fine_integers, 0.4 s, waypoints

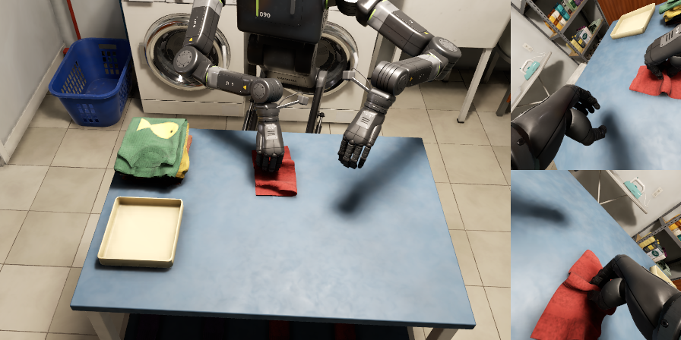R 516 123 36, 0 0 -100, 91 40 0, 4, tips 15 32 125, 21 51 126, 3 50 126, -13 47 122, -27 48 109. L 528 328 154, 0 0 -100, -94 35 0, 35, tips 15 -22 124, 21 -72 125, 4 -72 125, -13 -73 121, -27 -75 109. Base. Camera 1453 332 1034, -66 -19 -73, -29 96 2
51598,12258,3579,17136,26321,18,386,1465,3165,12484,2095,5146,12598,315,4955,12613,-1298,4721,12209,-2725,4843,10870,52787,32773,15357,17923,-25800,54,3503,1534,-2191,12384,2093,-7193,12522,392,-7194,12511,-1260,-7292,12128,-2722,-7479,10906,0,0,0

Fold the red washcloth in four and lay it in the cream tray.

51631,12162,7593,17142,26313,20,0,2168,8155,9674,1795,2249,10999,576,3393,11690,-1247,4741,12182,-2745,4914,10917,52753,32784,15368,17928,-25801,58,3499,1550,-2266,12387,2090,-7212,12525,395,-7213,12516,-1257,-7299,12124,-2716,-7498,10905,2,-3,2
